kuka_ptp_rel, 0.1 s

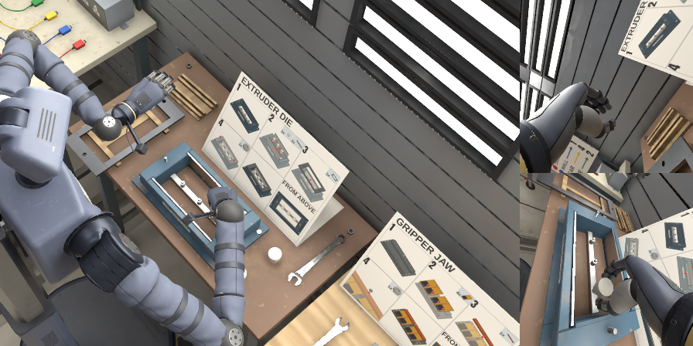R joints 25 46 -46 116 57 -60 -12, 428 -112 918, 0 -1 -100, 48 88 -1, 41, tips 14 18 124, 24 75 126, 6 75 126, -10 41 59, -22 40 54. L joints 60 53 -101 129 -34 -92 75, 520 235 1052, 71 41 -57, -69 26 -67, 20, tips 15 -29 124, 21 -64 125, 4 -64 125, -12 -65 121, -28 -66 109. Torso joints 801. Base. Camera -118 -780 2677, 36 34 -87, 76 -65 6

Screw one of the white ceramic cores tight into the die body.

R: PTP_REL {A1 3.14, A2 -0.96, A3 -1.62, A4 -3.75, A5 7.41, A6 -3.35, A7 -12.02}
R: GRIP(42.8)
R: SET_ring({ring_x 0.0, ring_y 0.0, ring_z 1.8})
L: PTP_REL {A1 0.01, A2 -0.06, A3 0.01, A4 -0.04, A5 0.03, A6 -0.01, A7 -0.03}
L: GRIP(19.8)
